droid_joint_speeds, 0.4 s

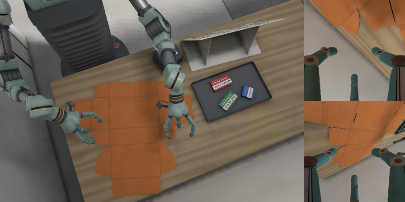R joints 48 21 -33 90 79 -91 6, 646 -84 929, 46 50 -73, 36 65 67, 88, tips 0 -52 147, 45 26 147, -45 26 147. L joints 54 22 -27 62 53 -66 10, 790 267 932, 76 -14 -63, -58 29 -76, 88, tips 0 53 147, 45 -26 146, -45 -26 146. Torso joints 382. Base. Camera 871 77 1956, -24 12 -96, 37 93 2

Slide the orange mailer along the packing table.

[-0.25, -0.05, 0.01, -0.19, -0.24, 0.38, -0.39, 0.38, 0.000, 0.000, 0.000, 0.000, 0.000, 0.000, 0.000, 0.000, 0.000, -0.15, -0.06, -0.04, -0.29, -0.11, 0.47, -0.28, 0.38, 0.000, 0.000, 0.000, 0.000, 0.000, 0.000, 0.000, 0.000, 0.000, 0.000, 0.000, 0.000, 0.000]
